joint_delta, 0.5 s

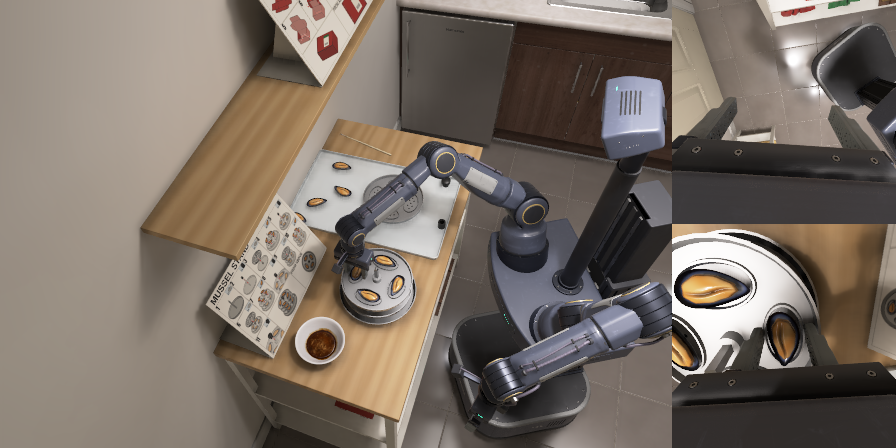R joints -2 51 17 63 -34 75 -30, 601 -142 101, 0 0 -100, 81 -58 0, 49. L joints -6 2 -21 106 -16 65 -54, 377 344 181, 6 -6 -100, -70 -71 0, 110. Torso joints 512. Base. Camera 664 682 1503, -2 -59 -81, -98 16 -10

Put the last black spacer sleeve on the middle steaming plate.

R496471504505508524496500 L500500500500500500500500 B500500500
